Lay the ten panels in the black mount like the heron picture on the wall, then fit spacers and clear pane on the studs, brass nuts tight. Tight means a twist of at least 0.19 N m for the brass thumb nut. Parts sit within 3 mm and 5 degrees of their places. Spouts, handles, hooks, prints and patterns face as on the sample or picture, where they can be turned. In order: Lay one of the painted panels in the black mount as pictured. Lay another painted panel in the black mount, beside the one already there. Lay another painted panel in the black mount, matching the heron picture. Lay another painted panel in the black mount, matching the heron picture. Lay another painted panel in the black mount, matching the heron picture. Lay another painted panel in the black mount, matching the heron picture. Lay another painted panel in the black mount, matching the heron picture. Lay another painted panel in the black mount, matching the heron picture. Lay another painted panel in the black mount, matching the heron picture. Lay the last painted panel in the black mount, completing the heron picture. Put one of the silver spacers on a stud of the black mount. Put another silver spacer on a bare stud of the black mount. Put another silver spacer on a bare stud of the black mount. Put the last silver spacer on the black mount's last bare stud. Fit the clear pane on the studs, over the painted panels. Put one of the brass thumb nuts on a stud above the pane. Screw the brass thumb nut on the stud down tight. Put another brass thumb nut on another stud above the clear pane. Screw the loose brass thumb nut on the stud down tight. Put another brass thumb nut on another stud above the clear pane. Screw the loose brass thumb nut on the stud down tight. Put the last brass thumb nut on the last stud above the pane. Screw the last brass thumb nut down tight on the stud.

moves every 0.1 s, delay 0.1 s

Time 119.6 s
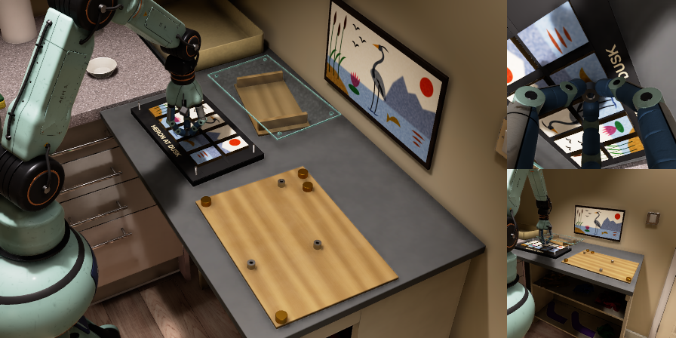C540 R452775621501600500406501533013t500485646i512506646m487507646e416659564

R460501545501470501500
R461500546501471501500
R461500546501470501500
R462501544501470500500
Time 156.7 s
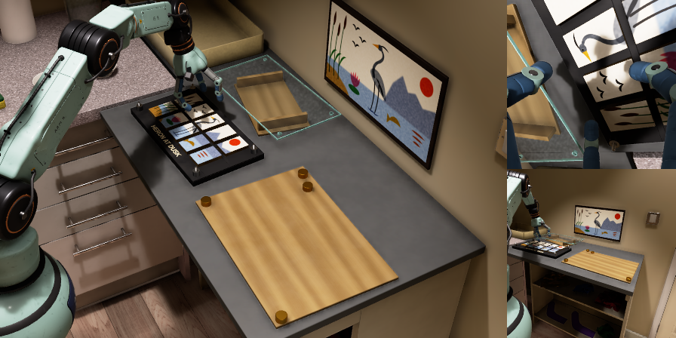C540 R468774651534594495415533540087t500448647i544525647m455526647e412694577

R545480489497482470500
R538479494496476471500
R523484501496471475500
R508493506495467480500
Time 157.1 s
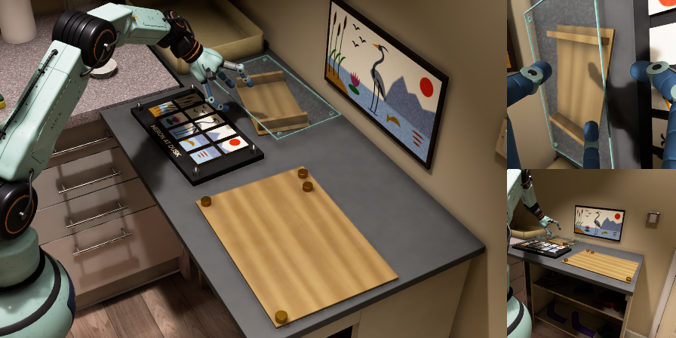C540 R490764646572568508431571513088t500448646i545526647m455526647e412683570

R492506508494466486500
R482519507493468491500
R484531505495476494500
R491537504498485495500
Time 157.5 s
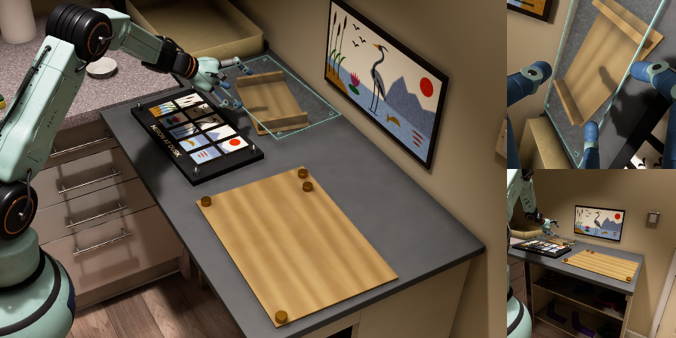C540 R487767650575557535447582480088t500448646i545526647m455526646e412678566

R497531504500492497500
R501519503501497498500
R501508501
hold
